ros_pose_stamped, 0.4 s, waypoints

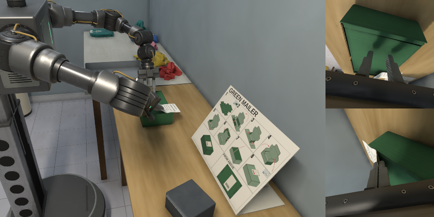R 588 -87 894, 71 43 -55, -60 -2 -80, 0. L 577 83 895, 2 -47 -88, 100 0 2, 30. Base. Camera 297 -1086 1529, 25 82 -52, 96 -26 5
right_pose: {position: {x: 0.5878, y: -0.0867, z: 0.8936}, orientation: {x: -0.693, y: 0.543, z: -0.169, w: 0.442}}
right_gripper: {position: 0.0002}
left_pose: {position: {x: 0.5770, y: 0.0834, z: 0.8949}, orientation: {x: 0.688, y: 0.684, z: -0.163, w: 0.178}}
left_gripper: {position: 0.0302}
base: {forward: 0.0000, left: 0.0000, turn_left: 0.000}

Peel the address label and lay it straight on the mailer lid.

right_pose: {position: {x: 0.5869, y: -0.0864, z: 0.8966}, orientation: {x: -0.695, y: 0.546, z: -0.165, w: 0.438}}
right_gripper: {position: 0.0003}
left_pose: {position: {x: 0.5755, y: 0.0882, z: 0.8819}, orientation: {x: 0.690, y: 0.683, z: -0.164, w: 0.177}}
